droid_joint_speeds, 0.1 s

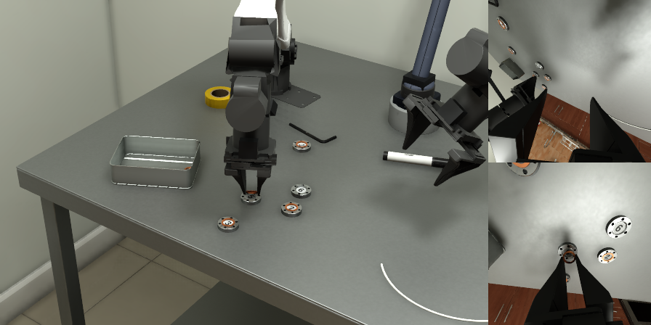R joints 34 34 80 54 90 -1, 410 -66 27, 16 11 -98, -57 82 -1, 20. L joints 20 -32 140 36 74 19, 262 163 98, 45 -45 -77, 21 89 -40, 75. Camera 1264 657 771, -64 -56 -53, -65 76 0

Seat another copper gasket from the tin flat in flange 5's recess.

[-0.03, 0.86, -1.40, 1.17, -0.07, -0.03, 0.86, 0.00, 0.00, 0.00, 0.00, 0.00, 0.00, 0.00]
